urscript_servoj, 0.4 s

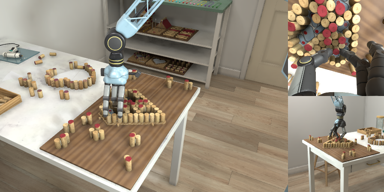R joints 46 68 33 87 -47 40 -83, 730 -296 81, 0 4 -100, 0 100 4, 19, tips 0 -22 176, 30 95 176, 0 20 178, -30 95 177. Torso joints 651. Camera 534 640 722, 7 -84 -54, -99 -10 2
servoj([0.8043, 1.1949, 0.5678, 1.5113, -0.8221, 0.6959, -1.4444])
rq_move(223)
set_thumb([0.000, -0.022, 0.176])
set_index([0.030, 0.095, 0.176])
set_middle([0.000, 0.020, 0.178])
set_ring([-0.030, 0.095, 0.177])
set_torso([0.651])

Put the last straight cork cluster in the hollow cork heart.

servoj([0.8039, 1.1949, 0.5669, 1.5117, -0.8228, 0.6947, -1.4436])
rq_move(205)
set_thumb([0.000, -0.027, 0.176])
set_index([0.030, 0.110, 0.168])
set_middle([0.000, 0.026, 0.178])
set_ring([-0.030, 0.109, 0.170])
